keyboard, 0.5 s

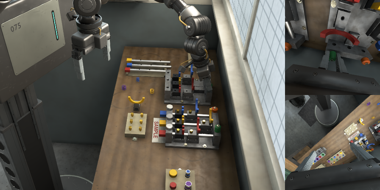R -143 559 825, 0 100 0, 53 0 85, 110. L 288 877 1142, 37 93 -3, 8 0 100, 21. Base. Camera 964, 0 63 78, 100 0 0

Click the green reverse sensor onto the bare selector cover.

L> a1 f15 x21
